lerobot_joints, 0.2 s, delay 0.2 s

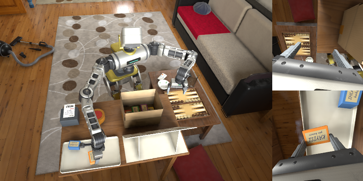R joints 94 47 -108 44 -89 83 -82, 544 -510 66, -3 -20 -98, -98 19 -1, 74. L joints 91 43 -75 103 94 -105 30, 435 178 176, 0 0 -100, -51 -86 0, 109. Torso joints 304. Base. Camera 1025 -552 1215, -54 35 -76, 50 87 4
{"right_j1.pos": 94.2, "right_j2.pos": 46.7, "right_j3.pos": -108.3, "right_j4.pos": 43.7, "right_j5.pos": -88.8, "right_j6.pos": 82.9, "right_j7.pos": -81.6, "right_grip.pos": 68, "left_j1.pos": 90.9, "left_j2.pos": 42.9, "left_j3.pos": -74.7, "left_j4.pos": 102.9, "left_j5.pos": 94.3, "left_j6.pos": -105.2, "left_j7.pos": 29.9, "left_grip.pos": 99, "t1.pos": 304.5, "forward.pos": 0.0, "left.pos": 0.0, "turn_left.pos": 0.0}

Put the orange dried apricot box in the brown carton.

{"right_j1.pos": 107.0, "right_j2.pos": 55.8, "right_j3.pos": -109.7, "right_j4.pos": 72.3, "right_j5.pos": -87.3, "right_j6.pos": 93.4, "right_j7.pos": -61.4, "right_grip.pos": 63, "left_j1.pos": 90.9, "left_j2.pos": 42.9, "left_j3.pos": -74.8, "left_j4.pos": 103.0, "left_j5.pos": 94.3, "left_j6.pos": -105.1, "left_j7.pos": 29.9, "left_grip.pos": 99, "t1.pos": 304.9, "forward.pos": 0.0, "left.pos": 0.1, "turn_left.pos": 0.0}
